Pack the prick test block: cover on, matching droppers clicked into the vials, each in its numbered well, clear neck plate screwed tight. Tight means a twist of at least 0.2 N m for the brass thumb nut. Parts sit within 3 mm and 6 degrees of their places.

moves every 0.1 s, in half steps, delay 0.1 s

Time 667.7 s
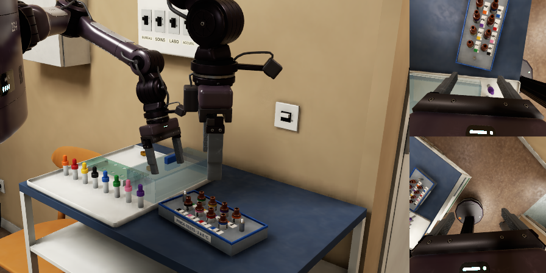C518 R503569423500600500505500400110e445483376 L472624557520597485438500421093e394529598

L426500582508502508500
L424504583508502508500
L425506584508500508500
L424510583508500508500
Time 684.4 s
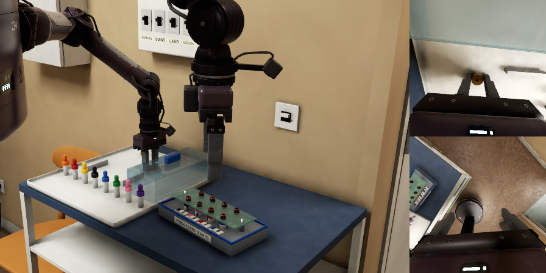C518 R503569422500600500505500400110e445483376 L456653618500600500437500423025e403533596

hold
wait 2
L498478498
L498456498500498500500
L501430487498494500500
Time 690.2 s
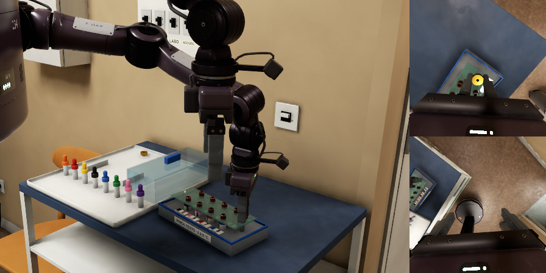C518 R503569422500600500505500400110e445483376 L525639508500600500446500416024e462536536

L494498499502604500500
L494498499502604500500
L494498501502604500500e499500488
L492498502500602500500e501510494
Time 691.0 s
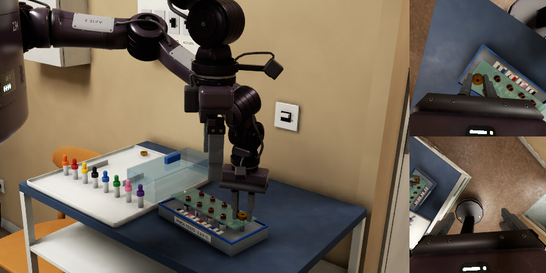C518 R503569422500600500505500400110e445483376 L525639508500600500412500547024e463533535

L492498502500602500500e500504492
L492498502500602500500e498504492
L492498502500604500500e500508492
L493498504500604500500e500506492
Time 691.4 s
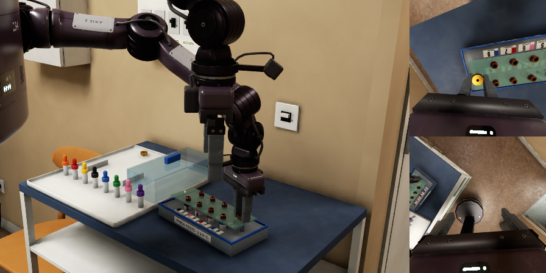C518 R503569422500600500505500400110e445483376 L524639508500600500471500596024e463532535

L493498504500602500500e498504492
L495498503500604500500e498506490
L495498503500604500500e498506490
L495498503500602500500e498506490
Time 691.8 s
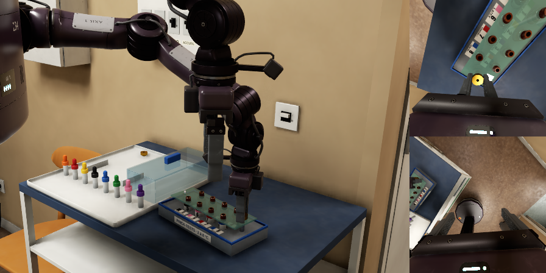C518 R503569422500600500505500400110e445483376 L524639508500600500548500588024e463532535

L495498503500602500500e498506490
L495498503500604500500e498506490
L495498503500604498500e503508493
L495498503500604498500
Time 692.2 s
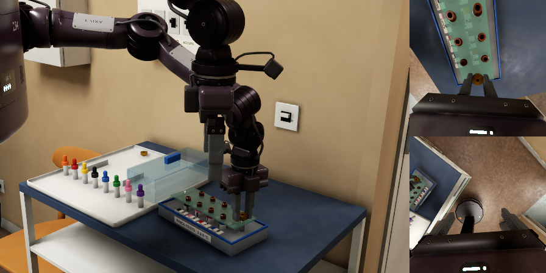C518 R503569422500600500505500400110e445483376 L525639508500600499598500518024e463532535

L495498503500596500500
L494498501502558500500
L494498501502520500500
hold
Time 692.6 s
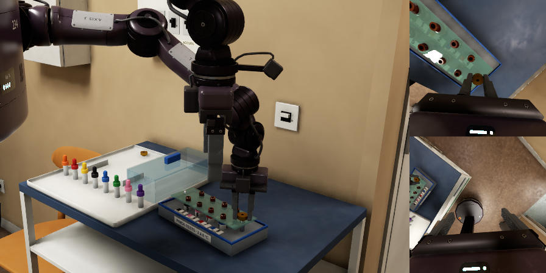C518 R503569422500600500505500400110e445483375 L525639508500600500598500482024e463530534

hold
L495498503500500500510
hold
L495498503500498500500
hold
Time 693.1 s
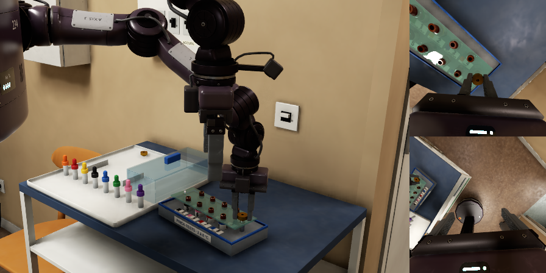C518 R503569422500600500505500400110e445483375 L525639508500600500598500481024e463530534

hold
hold
L496498501500492500500
L496498499500456500500
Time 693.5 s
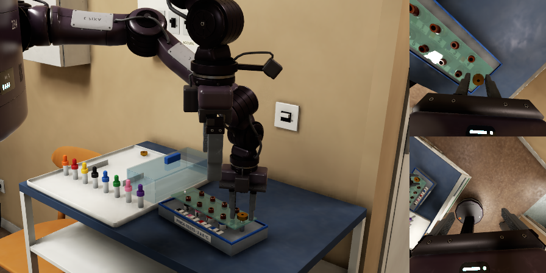C518 R503569422500600500505500400110e445483376 L524639508500600500599500484034e463530534

L498498498500418500500
L498498498500400500500
L496500501500398500500
L496498501500398500500
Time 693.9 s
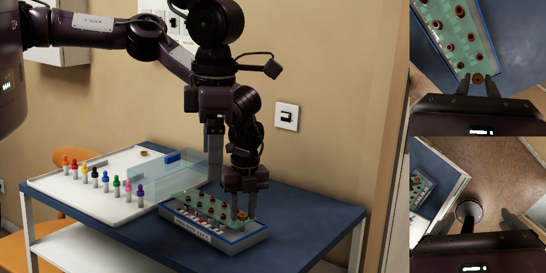C518 R503569422500600500505500400110e445483376 L525639508500600500591500543034e463535535

L494498501500398500500
L494498501500398500500
L496498501500398500500
L496498501500398498500
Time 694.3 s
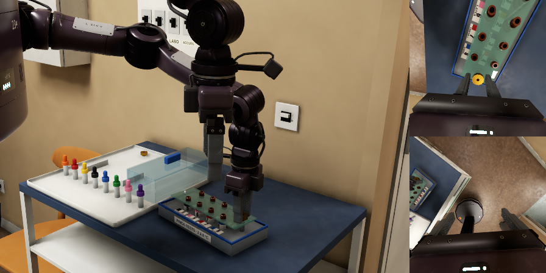C518 R503569422500600500505500400110e445483376 L525639508500600500525500597034e462540536

L494500501500398498500
L495498503500398500500
L495498503498398500500
L496498499500398500500
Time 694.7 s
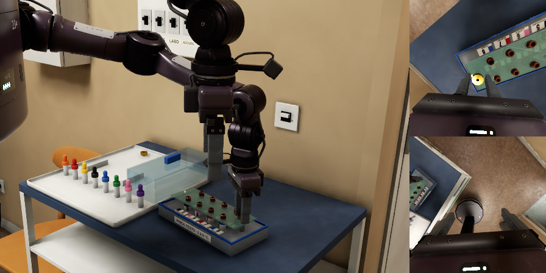C518 R503569422500600500505500400110e445483376 L525639508500600500458500591034e461544537

L496500501500398500500
L496498499500398500500
L495498503500398500500
L496498501500398500500
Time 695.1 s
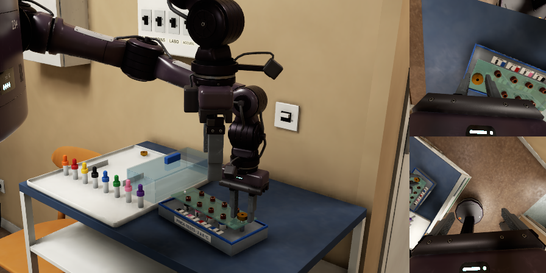C518 R503569422500600500505500400110e445483376 L525639508500600500406500534034e460547537

L494498501498396500500
L494498499498396500500
L494498501500398500500
L496498501500398500500
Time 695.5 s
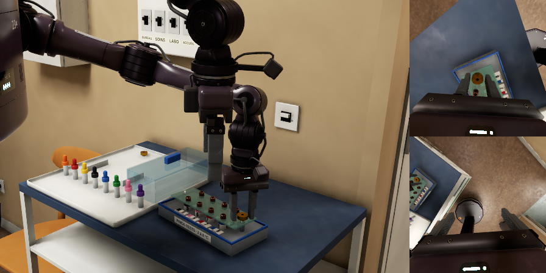C518 R503569422500600500505500400110e445483376 L525639508500600500410500457034e459551537

L496498501500398500500
L496498501500398500500
L494498499500398500500
L494498499500398500500
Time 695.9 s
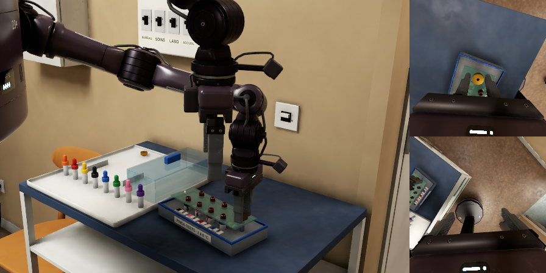C518 R503569422500600500505500400110e445483376 L525639508500600500475500403034e458554536

L496498501500398500500
L496498501498398500500
L496498501500406498500
L494498501500442500500
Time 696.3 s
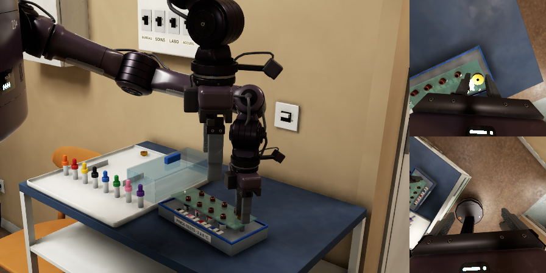C518 R503569422500600500505500400110e445483376 L525639508500600500542500409034e457556535

L494498501500480500500
hold
L496498501500500500466
hold
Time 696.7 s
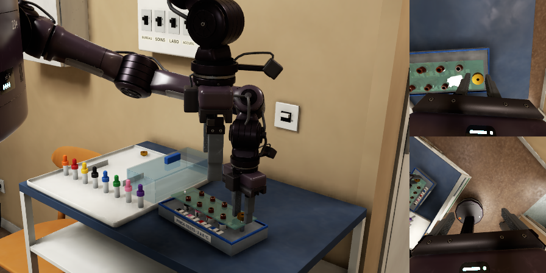C518 R503569422500600500505500400110e445483376 L525639508500600500557500418034e457556535

hold
hold
hold
hold
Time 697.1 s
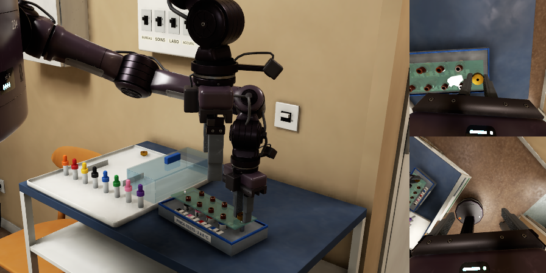C518 R503569422500600500505500400110e445483376 L525639508500600500557500418024e457556535

L494496501500508498500
L494496501500544498500
L494498501500582500500
L494498501500600500500
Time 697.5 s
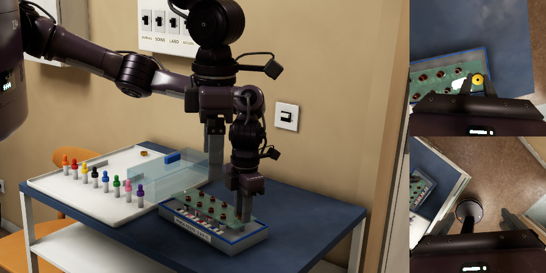C518 R503569422500600500505500400110e445483376 L525639508500600500527500404024e457556536

L494496501500602500500
L494496501500602500500
L494498501500602500500
L494496501500604500500
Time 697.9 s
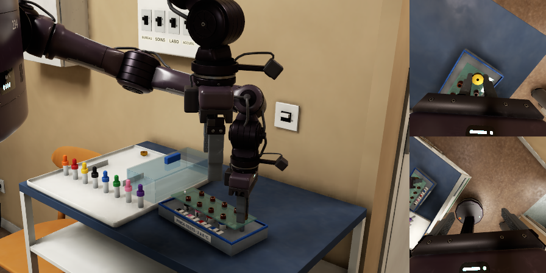C518 R503569422500600500505500400110e445483376 L525639508500600500452500412024e458553536

L494496501500604500500e510480492
L494496501500602500500
L494496501500602500500
L494496501502602500500
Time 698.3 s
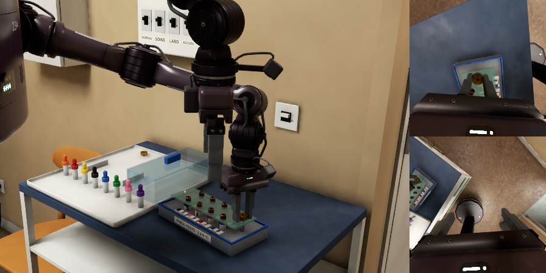C518 R503569422500600500505500400110e445483376 L525639508500600500404500473024e459550537

L494496501502602500500
L494496501500602500500
L494496501500602500500
L494496501500604498500
